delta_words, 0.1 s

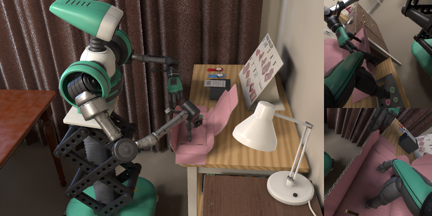R 86 982 1375, 2 100 2, 16 -2 99, 90, tips 15 -8 124, 23 97 126, 6 98 124, -10 41 65, -22 40 59. L 12 964 1616, 9 100 -4, 4 4 100, 89, tips 15 5 125, 24 -99 126, 6 -99 125, -10 -40 66, -22 -39 60. Base. Camera 1798, -3 52 85, 100 5 0

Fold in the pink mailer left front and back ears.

R left 1 down 18 near 3 tipleft 1 close 3t500504501i500502500m500500501r500500499l500500500 L right 33 up 8 near 1 tipaway 0 open 1t500500500i500500500m500500500r500501501l500500500 B500500500
